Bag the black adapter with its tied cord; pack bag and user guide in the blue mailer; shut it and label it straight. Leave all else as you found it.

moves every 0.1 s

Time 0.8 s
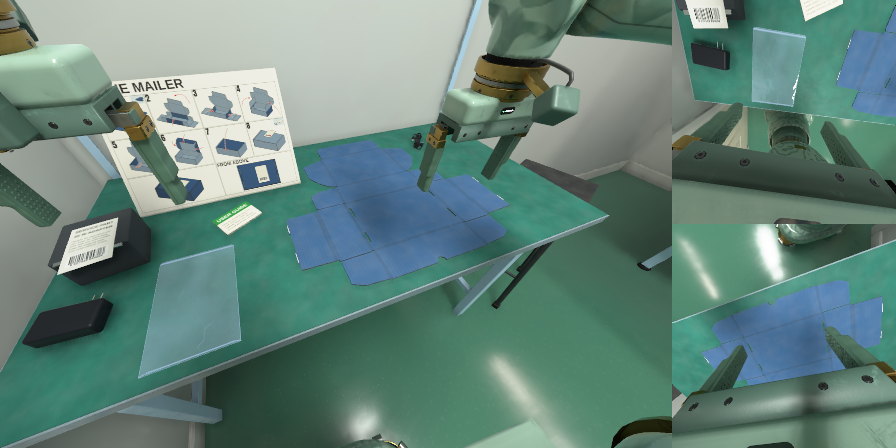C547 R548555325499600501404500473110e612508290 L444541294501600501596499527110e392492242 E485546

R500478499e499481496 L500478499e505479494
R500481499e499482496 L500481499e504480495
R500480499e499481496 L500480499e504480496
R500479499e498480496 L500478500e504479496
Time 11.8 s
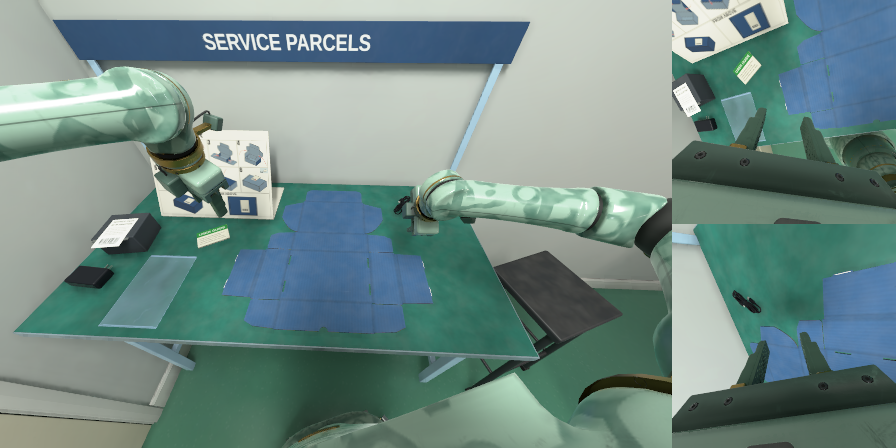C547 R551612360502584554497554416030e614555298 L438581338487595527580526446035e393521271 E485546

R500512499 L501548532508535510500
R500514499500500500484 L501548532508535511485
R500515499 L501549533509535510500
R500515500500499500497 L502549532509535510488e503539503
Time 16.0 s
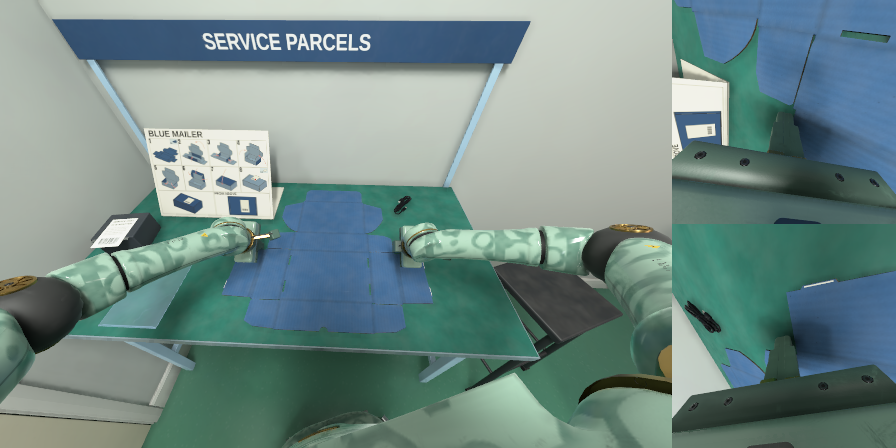C547 R551645360503584555496555416000e608569299 L441646364502584554497555416000e406569276 E485546

R499502499499500501500 L499502499
hold
hold
R497501486 L500501486
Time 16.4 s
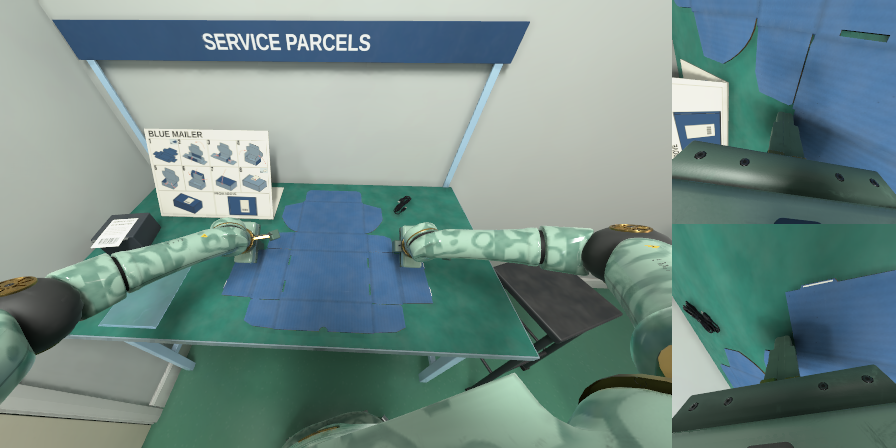C547 R551646360502584554496554416000e608569299 L441646363503584555497555416000e406569276 E485546

R495500472 L501501472
R495500464 L500501464
R497501464 L500502464
R497502466e506500494 L500503466
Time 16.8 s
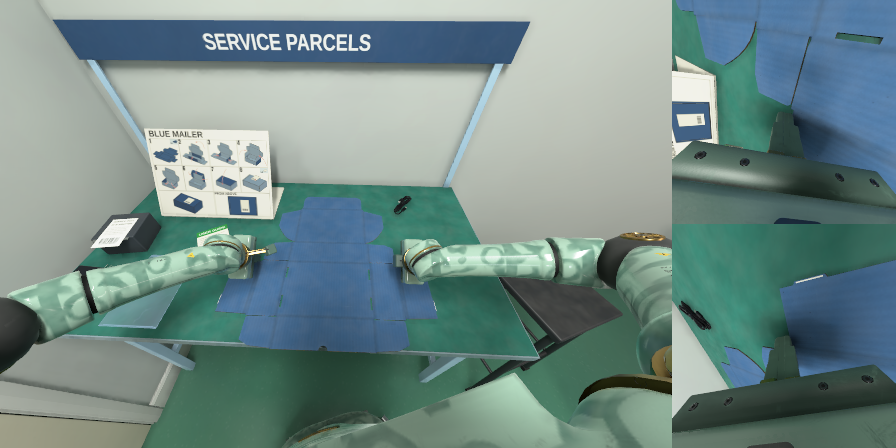C547 R550645347502583555496555417000e611570296 L441645350502583556497556417000e397570270 E485546

R497502466 L499503466
R497502466 L499503465
R496502467 L500503467e486499487
R497502478 L501503478
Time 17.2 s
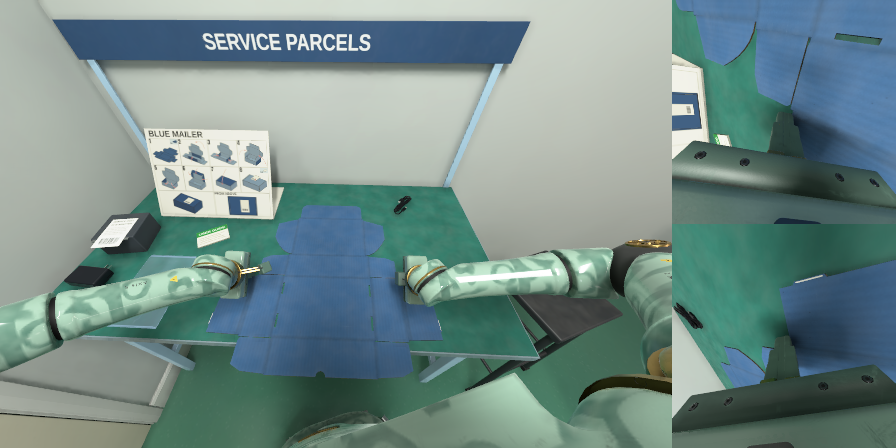C547 R549645334503583555496555417000e613571293 L440645338502583556497556417000e390570263 E485546

R498502490
hold
hold
R503483501498501502500 L500480498499499499500
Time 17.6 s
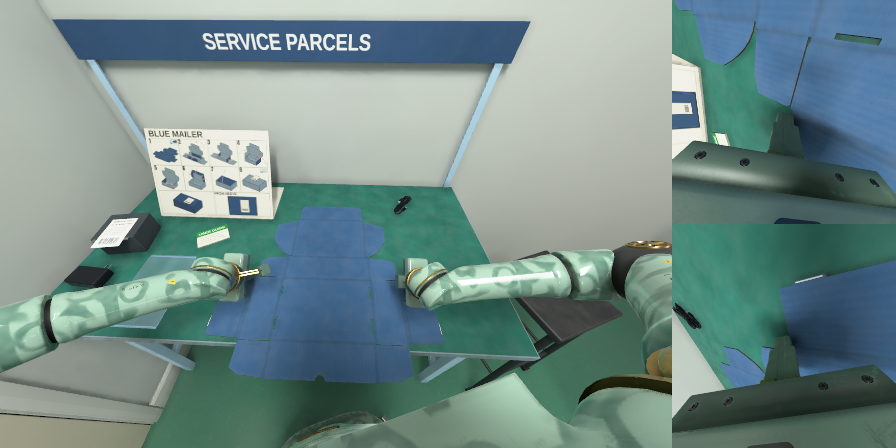C547 R549645333503584554496554416000e613571292 L440645336502584555497555416000e389570262 E485546

R506466504496503504500 L499460496501499499510
R507467501494507507500 L505460481505501497508
R506481492492510509500 L516477462507504496510
R504490488490512510500 L521487452509505495500
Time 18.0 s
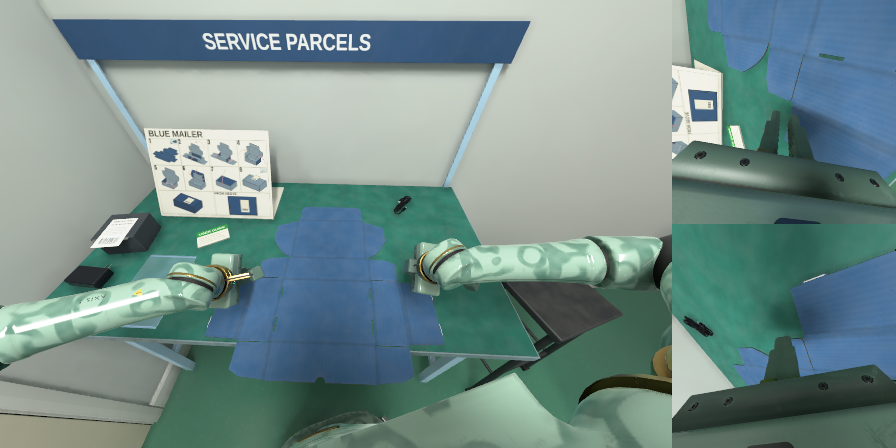C547 R551633332499589546481545413000e619563291 L444631326507579561497561421013e382566256 E485546

R503494487490513510500 L523491449509506495506
R502497486490513510500 L524492449509506494500
R501497486491512510500 L524491449510506494506e491514469
R502497485491512510500 L524492448510506495500e494515470
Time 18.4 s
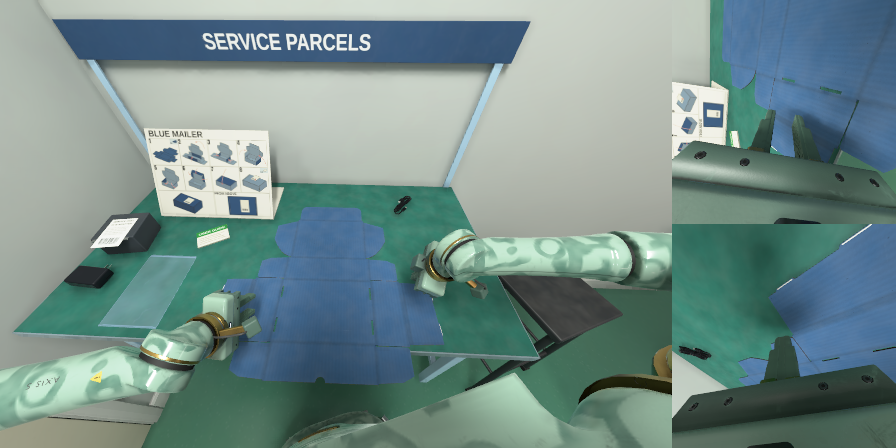C547 R552632327493593535462530413000e622559288 L452628308517571569496570429025e377572243 E485546

R502497486491511510500 L523492451509505495500e497517470
R501498492494507506500 L515494469506503496500e500518472
L506498488e502518474
Le504519476
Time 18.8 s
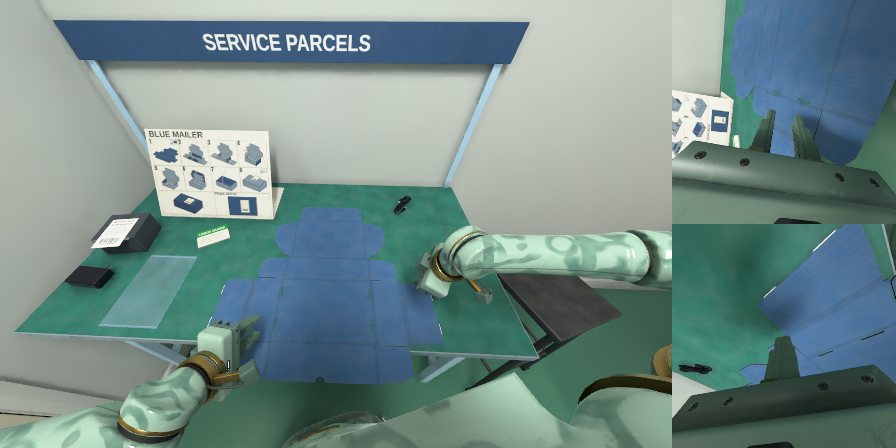C547 R552632324488595528450519415000e624557285 L458626294523563574497576436025e377579232 E485546

R500500500500500500500 Le505518476
L500500499500501500500e507518476
Le508517476
L501500499e511518477
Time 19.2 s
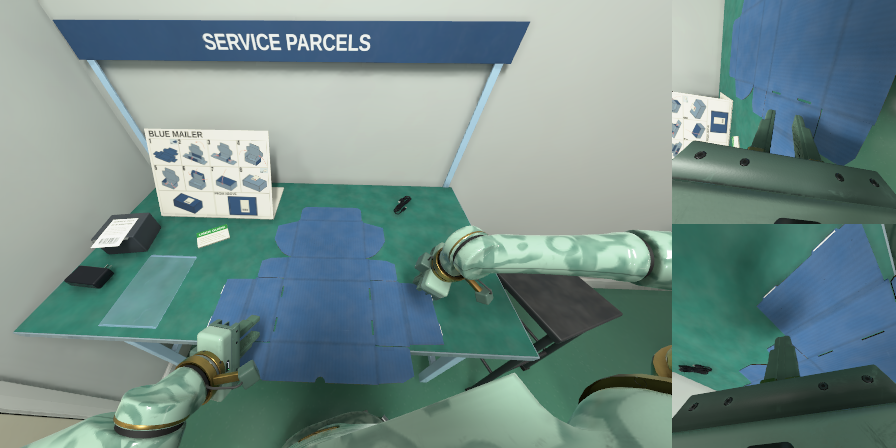C547 R552631323488595528450519415000e624557285 L458626294524563574497576436025e380587222 E485546

Le513518478
R500500499499501501500 L502499497500500500504e514518476
R501499494496505504500 L510498481503502498500e510512470
R501497489493509508500 L521497463507504496500
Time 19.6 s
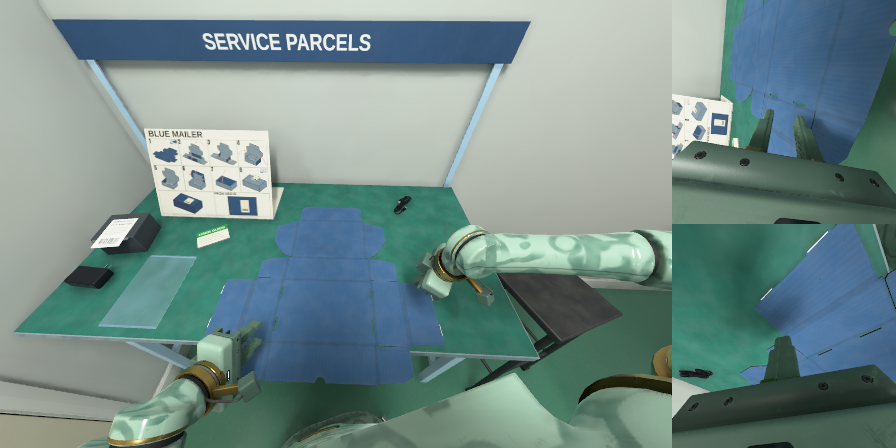C547 R553631322486596525445513417000e625556284 L461626289526561575497578438029e385593211 E485546

R501496486491511510500 L530501455509505495500
R501496486491512510500 L536506456509505495500
R501496486491512510500 L531507466507504496500
R501496487491512510500 L517504483504502498500e511505482
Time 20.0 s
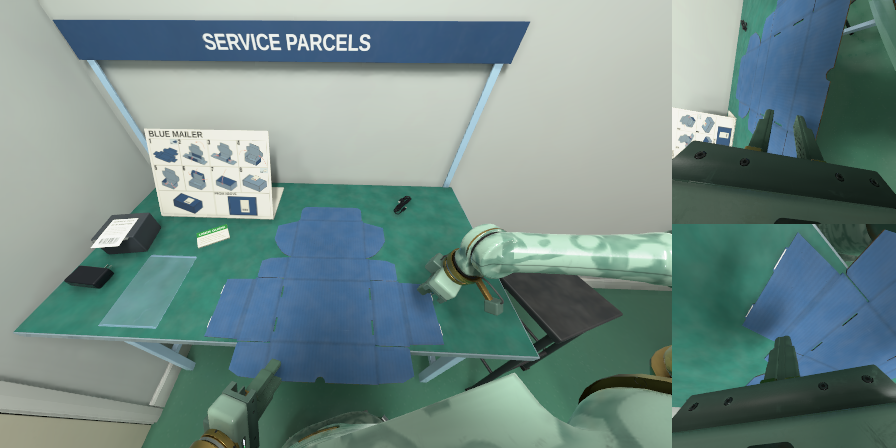C547 R553630316475596516431494428000e628552280 L473628273534551579498585447029e390596197 E485546

R501497492494508507500 L505501496
R500499497
hold
hold
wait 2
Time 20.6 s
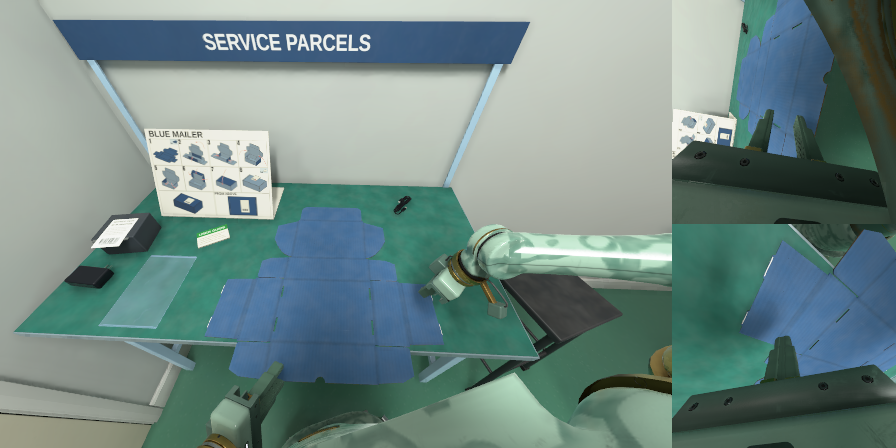C547 R553629315472595513428488432000e629550278 L474628273534550580498585447029e391597195 E485546

R500500500
R500501500
hold
hold
hold
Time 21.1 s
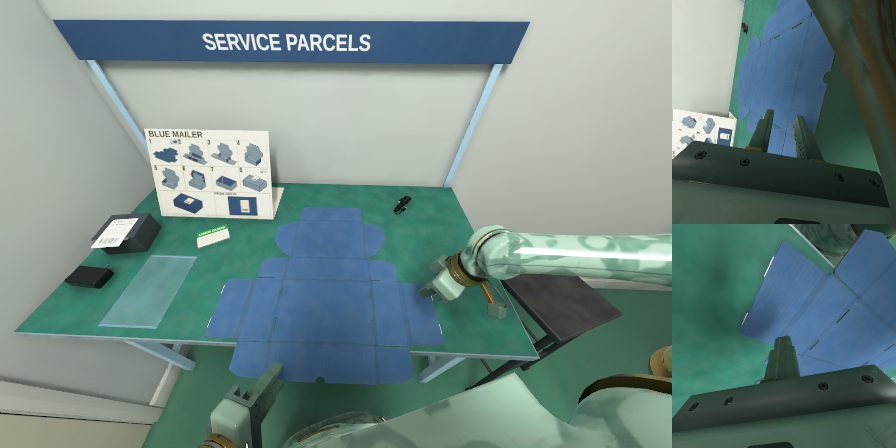C547 R553630315472595513428488432000e629550278 L474628273534550580498585447029e391597195 E485546

R501498494496505504500 L502506498506501499500
R501496488492510508500 L505513496512501499500
R501495486490512510500 L507516493515502499500
R501495486490512511500 L508515492515502499500
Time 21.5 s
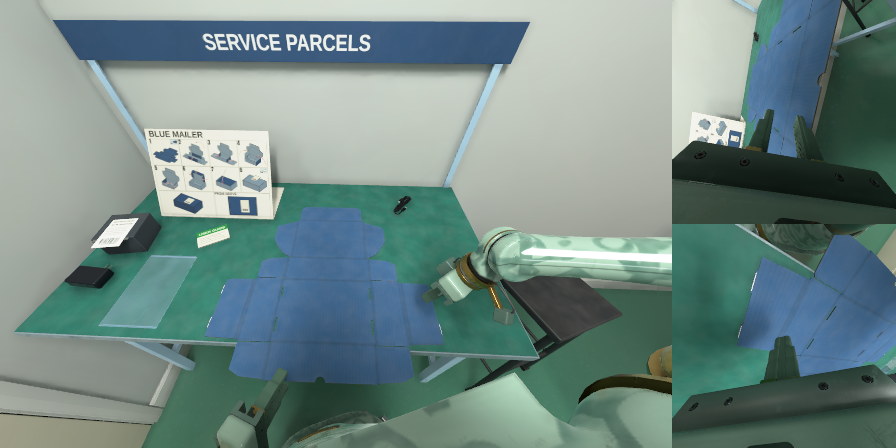C547 R553628310462592507422473444000e631547275 L476633271536536586498592462029e393597191 E485546

R501496487490513511500 L508515493515502499500
R500495487490512510500 L508515493515502499500
R500495487490512510500 L507515495515502499500
R501495487491512510500 L507514498514503498497
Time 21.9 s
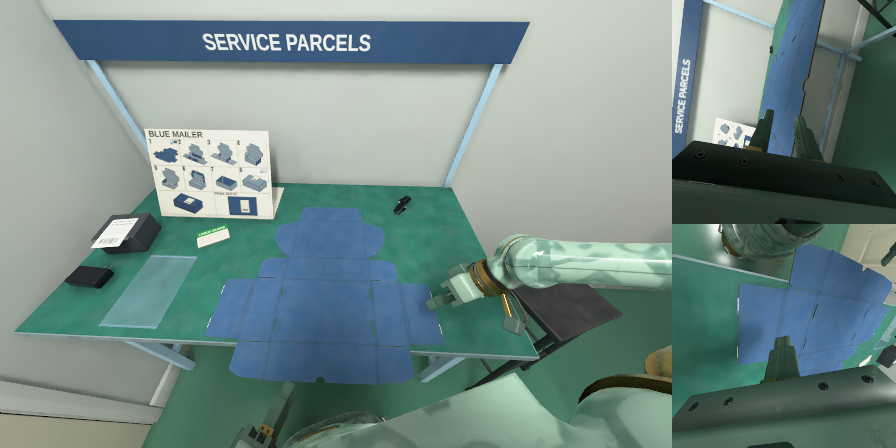C547 R554626305450586502419454464000e633542270 L479641269539517591499598482029e399600188 E485546

R501495487491512511500 L507511505512503498500
R500495487490512511500 L506509510510502499496
R501495487490512510500 L503506518506500500500
R501495488490512510500 L501503523503500500500
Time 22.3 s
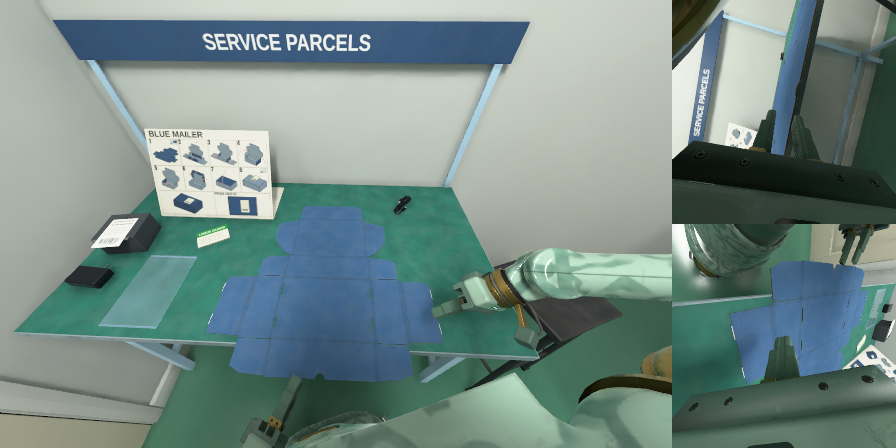C547 R554624299437578501423438486000e635538265 L481644274541505591500600494023e402605193 E485546

R501495488491512510500 L501502526
R501495490491512510500 L501502525
R500496493494507506500 L500501516
hold
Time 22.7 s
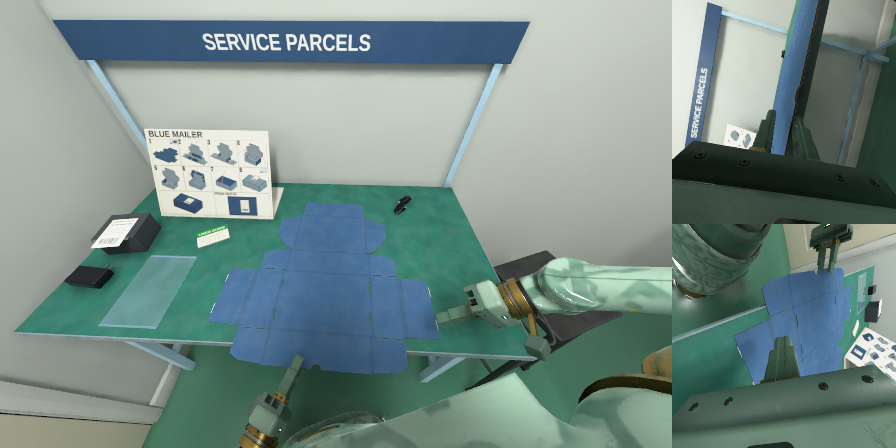C547 R554623296430571502429430503000e635535261 L481645282541505591500600495023e404607199 E485546

hold
R500500500500500500500 L500499499500500500476
hold
hold
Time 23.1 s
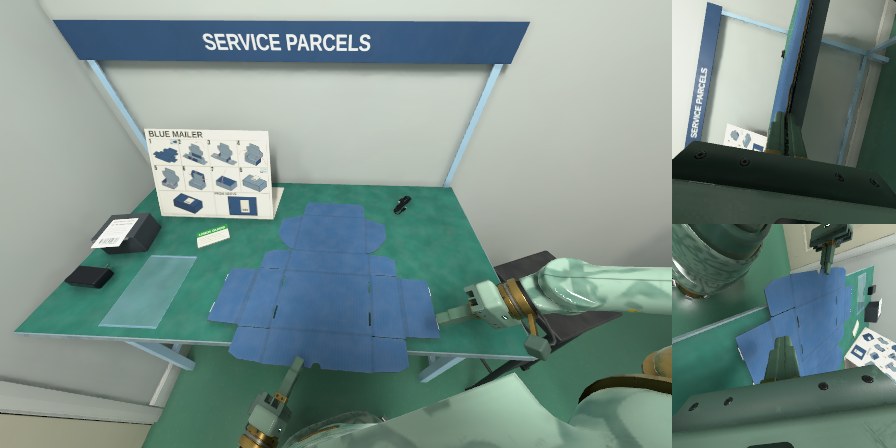C547 R554622296430571502429429503000e635535261 L481645282541505591500600495002e404607199 E485546

hold
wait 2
R499501497 L499499502493499501500
R498502495 L499497503485499501500
R498503494 L500495502481500501500
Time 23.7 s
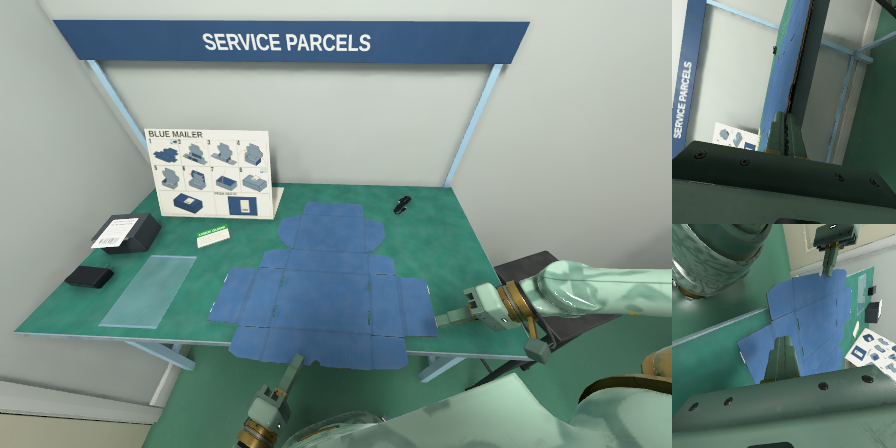C547 R554623295429571502429429503000e635535261 L481644283541517590499598481002e404607196 E485546

R498503494 L500495501481500501500e496496494
R498503494 L500496502481499501500
R498503494 L500497503480500501500
R498503494 L500498503480500501500
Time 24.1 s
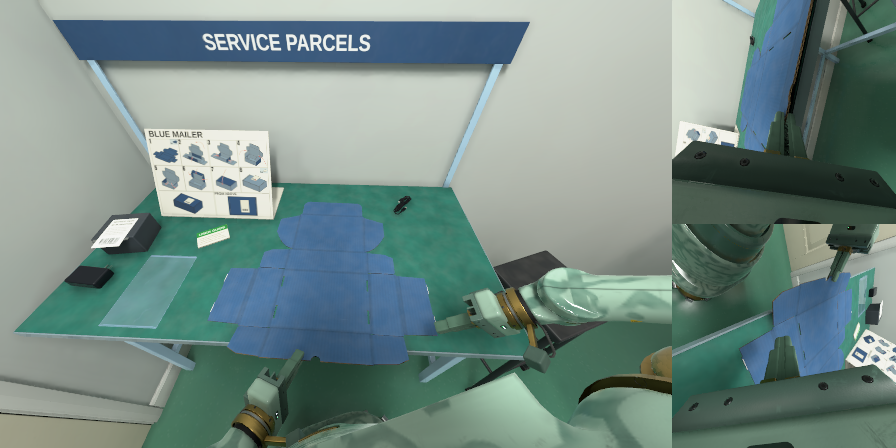C547 R553625292429571502429429503000e635535262 L481641285540540583499590457002e401605198 E485546

R498503494 L500499502480500501500
R498503495 L500500503479500501500
R498503495 L500500504479500501500
R498503495 L500501505479501501500
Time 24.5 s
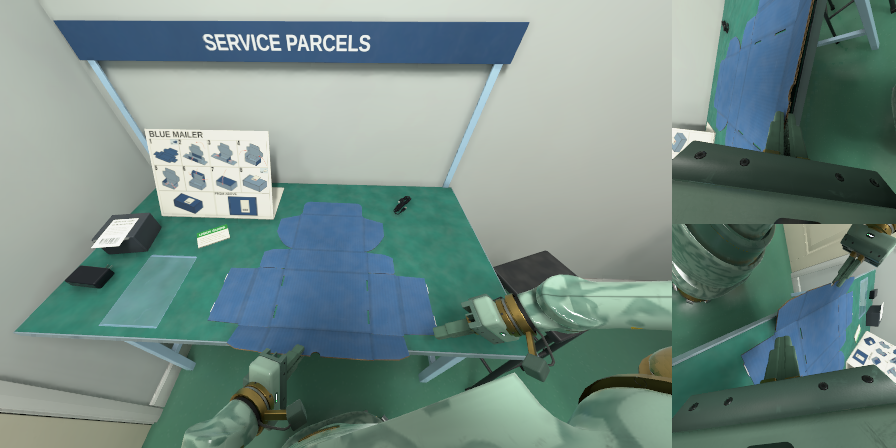C547 R552626290429571502429429503000e635536262 L482638286539560570498577436004e398605208 E485546

R498503495 L499502505478500500500
R498503494 L499502506478500500500
R498503494 L499503507478500501500
R498503495 L499504508478500501500
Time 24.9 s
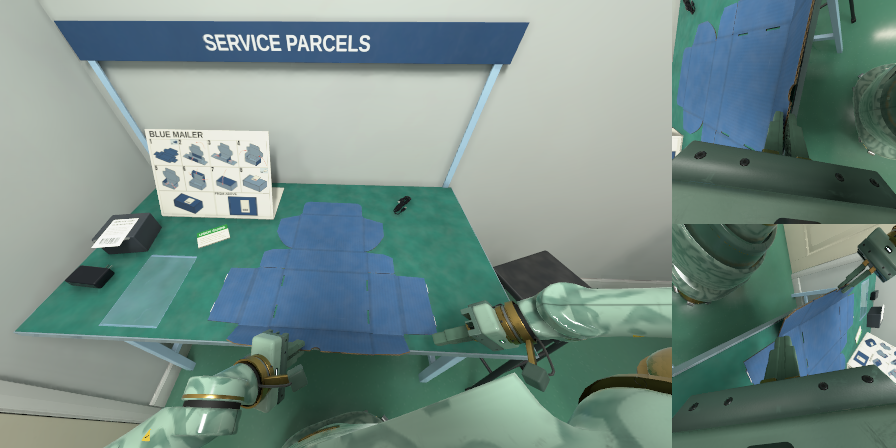C547 R552627287430571502429429503000e635536263 L482636288540576551497557418005e399605220 E485546

R498503496 L499505509478499501500
R498503496 L499506510478499501500e506495539
R498503495 L498508511479499502500
R498503495 L498509512479499502500
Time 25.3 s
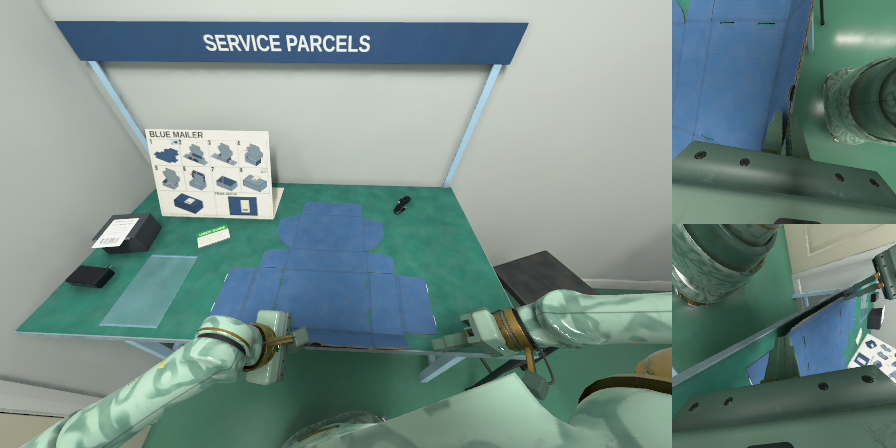C547 R551629285429571502429429503000e635537264 L482634290539588528495532405007e400603235 E485546

R498503496 L498512513479499502500
R497504496 L498514513479498502500
R498504497 L498515513481498502500
R499502499 L498517512487498502500
